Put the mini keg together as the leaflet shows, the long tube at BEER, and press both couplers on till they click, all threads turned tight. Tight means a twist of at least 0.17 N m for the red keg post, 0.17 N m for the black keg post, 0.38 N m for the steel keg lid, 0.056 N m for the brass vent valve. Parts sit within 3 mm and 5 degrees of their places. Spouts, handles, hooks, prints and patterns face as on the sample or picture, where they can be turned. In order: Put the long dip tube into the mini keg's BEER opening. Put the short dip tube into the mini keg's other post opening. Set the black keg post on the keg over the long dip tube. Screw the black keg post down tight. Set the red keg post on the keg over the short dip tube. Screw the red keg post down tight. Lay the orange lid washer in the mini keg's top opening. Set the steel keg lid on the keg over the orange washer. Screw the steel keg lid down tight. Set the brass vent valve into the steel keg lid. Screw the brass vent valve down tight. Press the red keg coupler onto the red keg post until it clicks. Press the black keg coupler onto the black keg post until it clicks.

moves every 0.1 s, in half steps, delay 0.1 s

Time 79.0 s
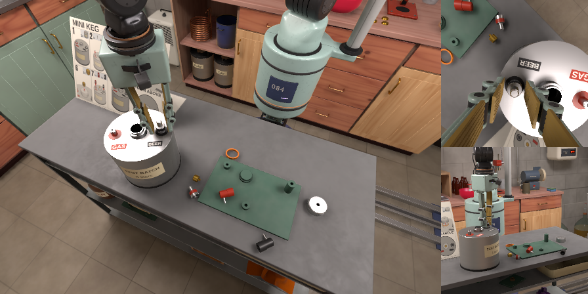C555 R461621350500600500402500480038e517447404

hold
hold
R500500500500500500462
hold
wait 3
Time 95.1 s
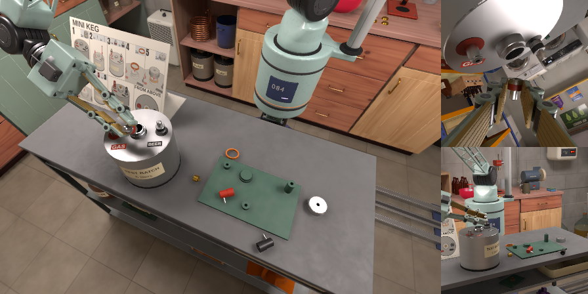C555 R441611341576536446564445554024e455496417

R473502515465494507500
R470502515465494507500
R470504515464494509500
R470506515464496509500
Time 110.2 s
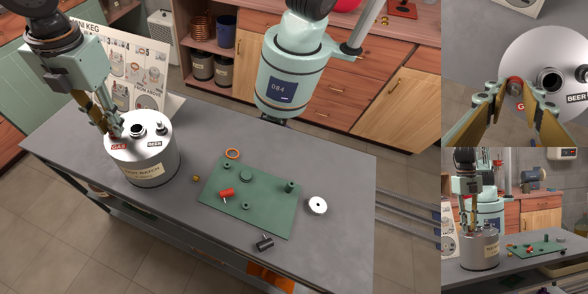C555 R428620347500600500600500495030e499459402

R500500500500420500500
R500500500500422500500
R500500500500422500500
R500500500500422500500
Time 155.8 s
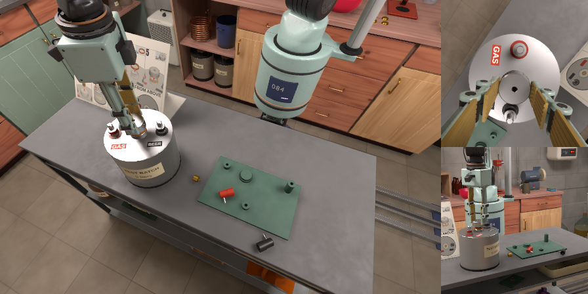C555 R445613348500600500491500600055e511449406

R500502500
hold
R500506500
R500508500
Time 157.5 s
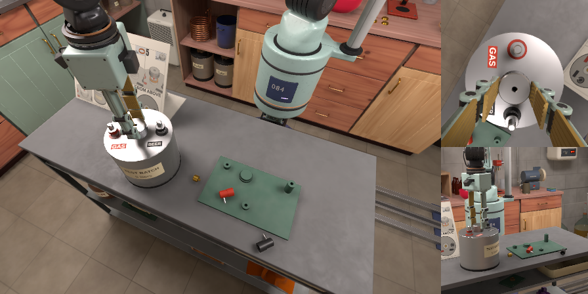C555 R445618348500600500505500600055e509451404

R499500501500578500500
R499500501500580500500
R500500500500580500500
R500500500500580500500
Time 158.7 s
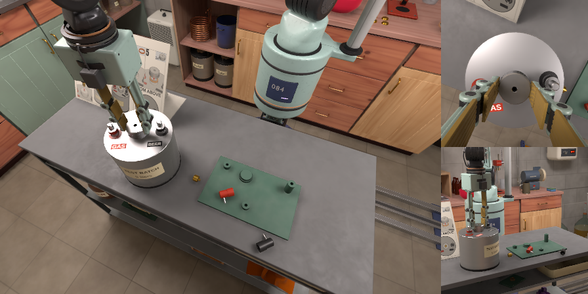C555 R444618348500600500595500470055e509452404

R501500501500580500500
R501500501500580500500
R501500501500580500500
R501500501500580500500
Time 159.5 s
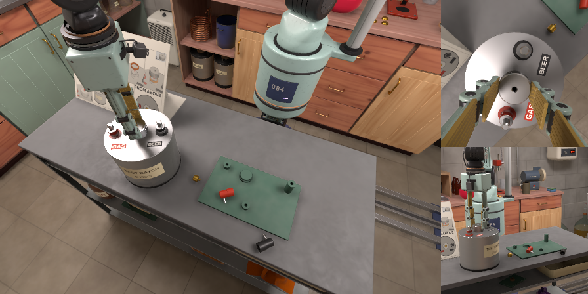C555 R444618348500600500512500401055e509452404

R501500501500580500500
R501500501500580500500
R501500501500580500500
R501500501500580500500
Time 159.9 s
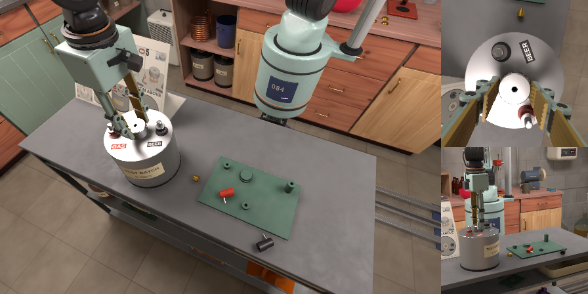C555 R444618348500600500446500416055e509452404

R501500501500580500500
R501500501500580500500
R500500500500580500500
R500500500500580500500
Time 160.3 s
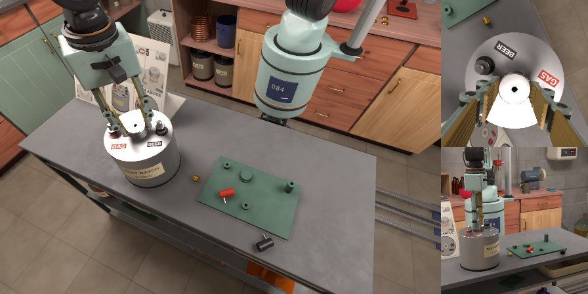C555 R444618349500600500407500463055e509452404

R500500500500580500500
R500500500500578500500
R500500500500578500500
R500500500500580500500
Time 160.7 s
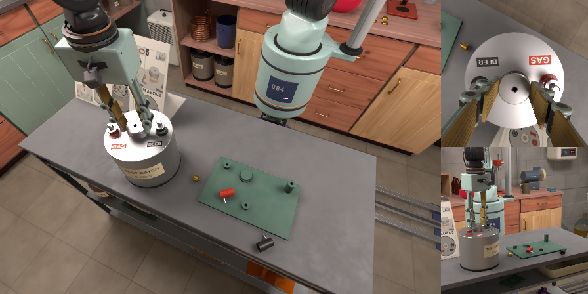C555 R445618349500600500401500515055e509452404

R500502500500576500510
R500502500500546500506
R500502500500516500500
R500500500
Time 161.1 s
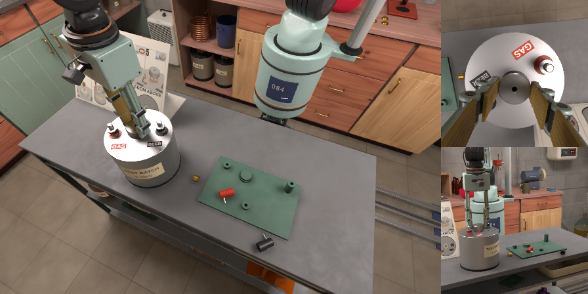C555 R445618349500600500421500561061e509452404

R500498500500492500500
R500500500500464500500
R500500500500436500500
R500500500500424500500
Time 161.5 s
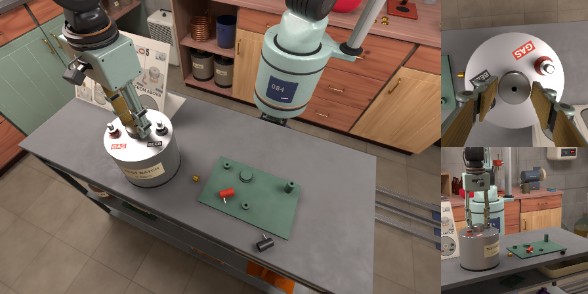C555 R445618349500600500415500553061e509452404

R500500500500420500500
R500500500500420500500
R500500500500422500500
R500500500500422500500
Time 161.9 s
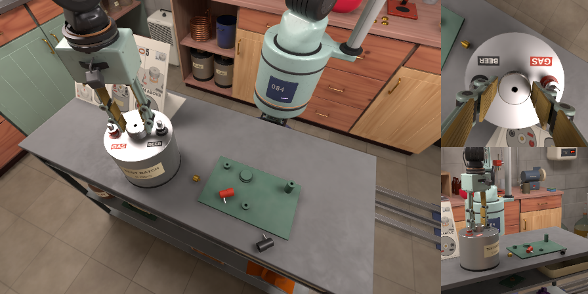C555 R445618349500600500401500488061e509452404

R500500500500420500500
R500500500500422500500
R500500500500422500500
R500500500500422500500
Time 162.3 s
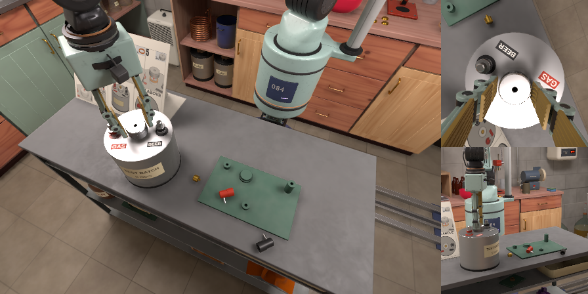C555 R445618349500600500420500440061e509452404

R500500500500422500500
R500500500500422500500
R500500500500420500500
R500500500500420500500
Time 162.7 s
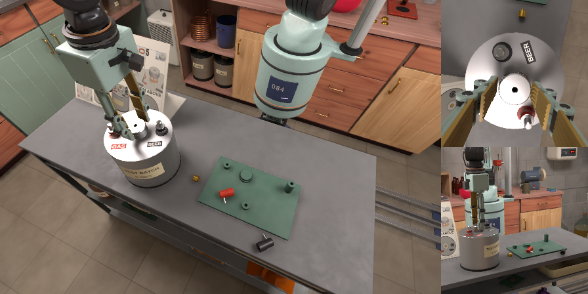C555 R445618349500600500468500405061e509452404

R500500500500422500500
R500500500500422500500
R500500500500422500500
R500500500500422500500
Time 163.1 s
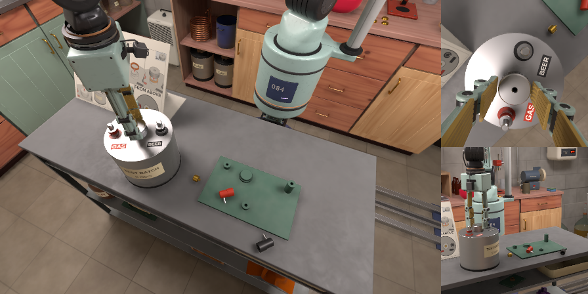C555 R445618349500600500535500406061e509452404

R500500500500422500500
R500500500500420500500
R500500500500420500500
R500500500500422500500
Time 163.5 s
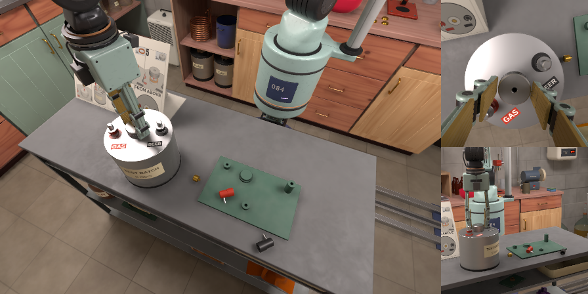C555 R445618349500600500582500443061e509452404

R500500500500422500500
R500500500500422500500
R500500500500422500500
R500500500500420500500
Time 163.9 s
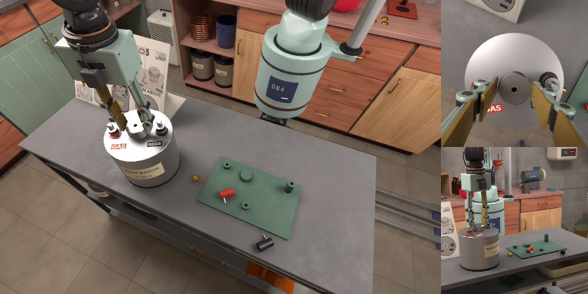C555 R445618348500600500600500500061e509452404

R500500500500422500500
R500502500500422500500
R500500500500422500500
R500500500500422500500
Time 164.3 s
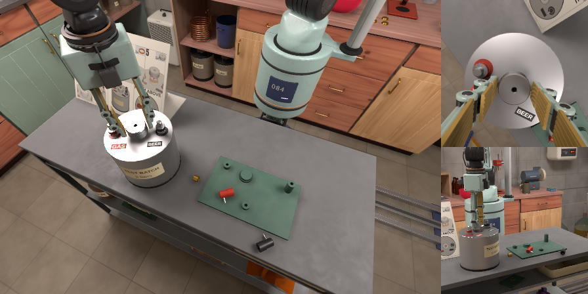C555 R445619349500600500582500557061e509452404

R500500500499422501500
R500500500499422501500
R500500500500422500500
R500500500500420500500
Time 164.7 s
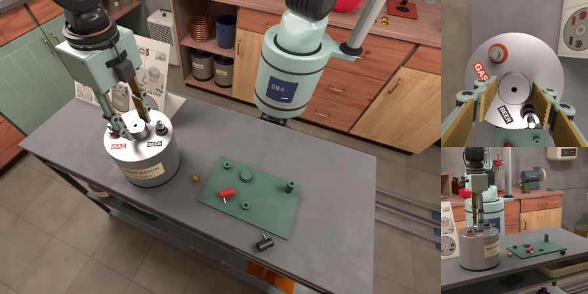C555 R445618349500600500536500593061e509452404

R500500500500420500500
R500498500500422500500
R500500500500422500500
R500502500500428500500
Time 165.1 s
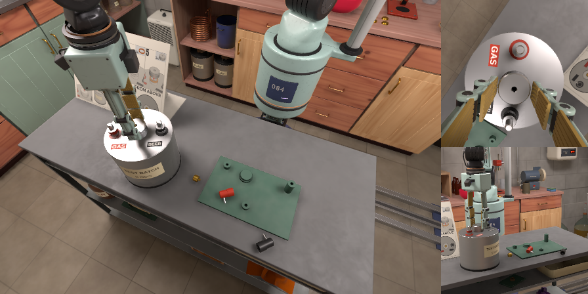C555 R445618348500600500476500597061e509452404

R500500500500456500500
R500500500500484500500
hold
R500500500500502500491
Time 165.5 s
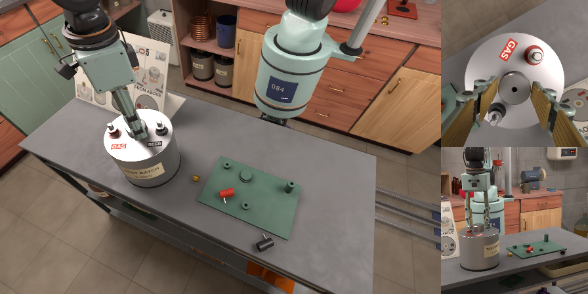C555 R445618349500600500449500586061e509452404

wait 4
R500500500500500500495
hold
hold
R500500500500534500500
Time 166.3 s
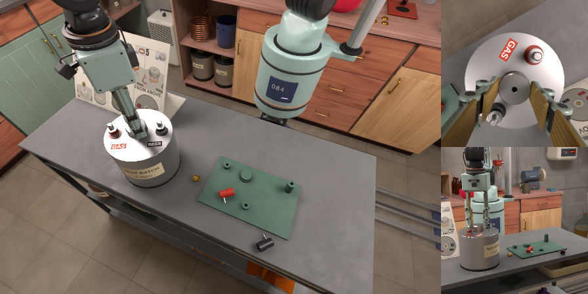C555 R445618348500600500450500587056e509452404

R500500500500566500500
R500500500500578500500
R500500500500580500500
R500500500500578500500
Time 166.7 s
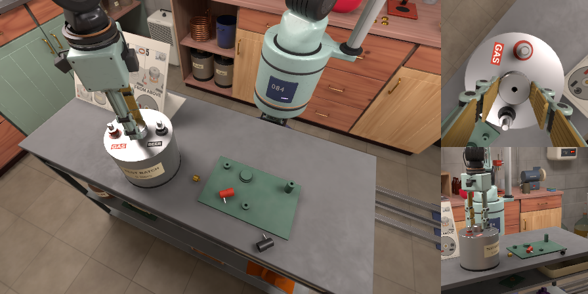C555 R445618348500600500488500599056e509452404

R500500500500578500500
R500500500500580500500
R499500501500580500500
R499500501500578500500
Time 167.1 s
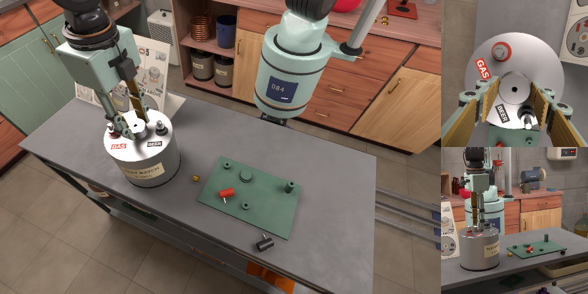C555 R445618348500600500554500584056e509452404

R500500500500578500500
R501500501500578500500
R501500501500578500500
R500500503500578500500
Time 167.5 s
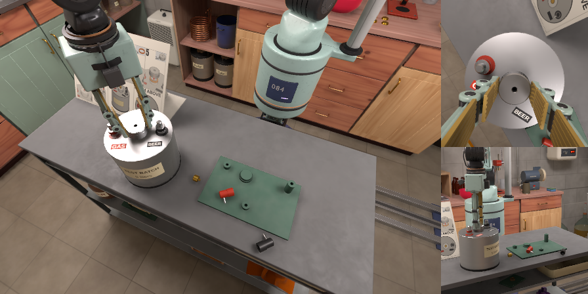C555 R445619348500600500592500539056e509452404

R500500503500580500500
R500500503500580500500
R501500501500578500500
R501500501500578500500
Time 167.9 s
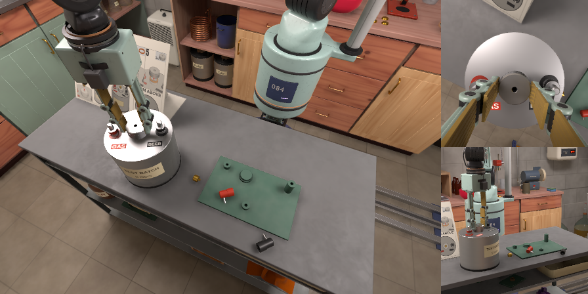C555 R444619348500600500599500487056e509452404

R501500501501580499500
R501500501501578499500
R501500501500578500500
R501500501500580500500
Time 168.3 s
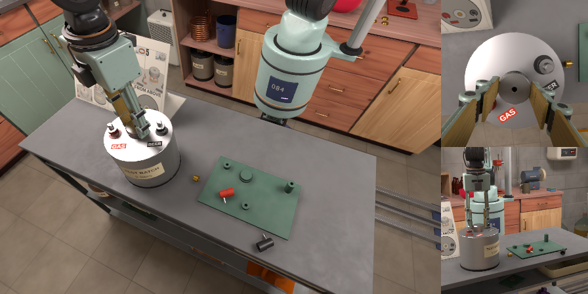C555 R444619348500600500569500428056e509452404

R501500501500580500500
R501500501500578497500
R501500501500578500500
R501500501500578500500
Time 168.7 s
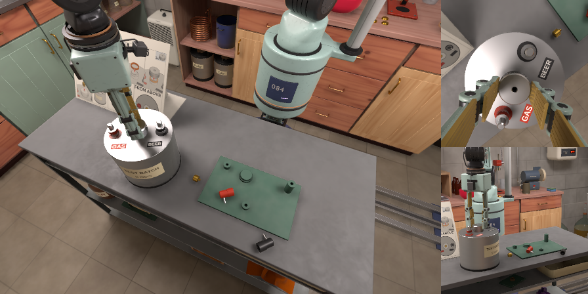C555 R444619348500600500516500401056e509452404

R501500501500578500500
R501500501499580499500
R501500501499580499500
R501500501500578500500
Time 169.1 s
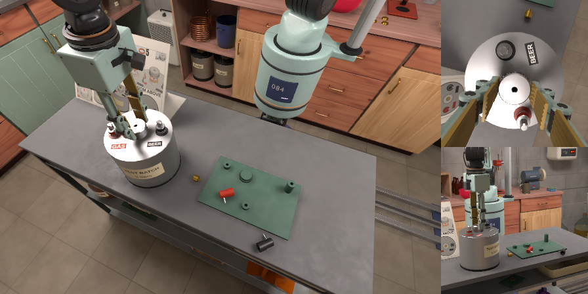C555 R444619348500600500464500407056e509452404

R501500501500578500500
R501500501500578500500
R501500501499578499500
R500500500500580500500
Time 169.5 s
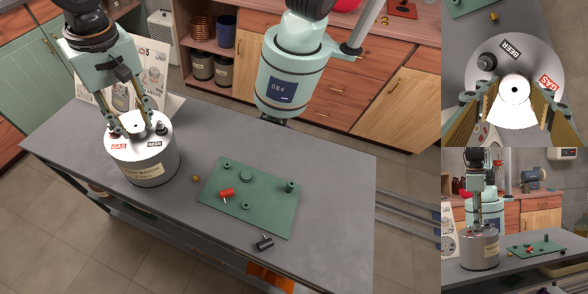C555 R444619348500600500413500450056e509452404

R500500500500580500500
R500500500500578500500
R500500500500578500500
R500500500500578500500
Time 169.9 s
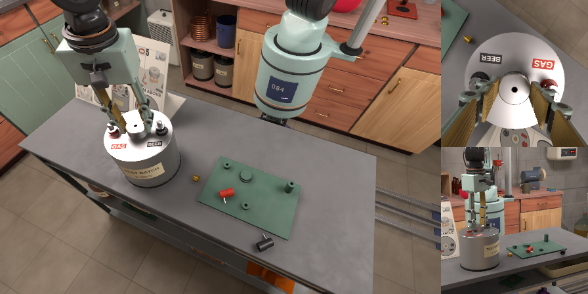C555 R445619348500600500400500508056e509452404

R500500500500578500500
R500500500500574500510
R500500500500546500506
hold
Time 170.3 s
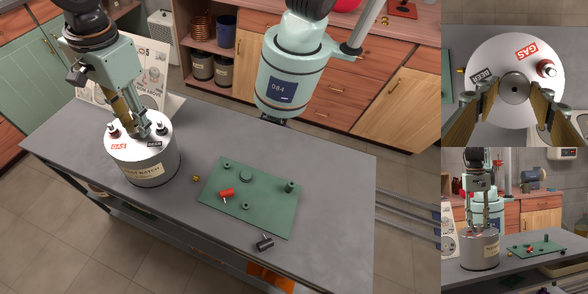C555 R445619348500600500420500560057e509452404

hold
R500500500500494500500
R500500500500466500500
R500500500500436500500
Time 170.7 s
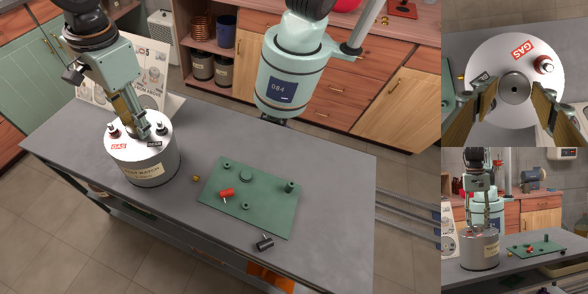C555 R445619349500600500420500561062e509452404

R500500500500422500500
R500500500500420500500
R500500500500422500500
R500500500500422500500
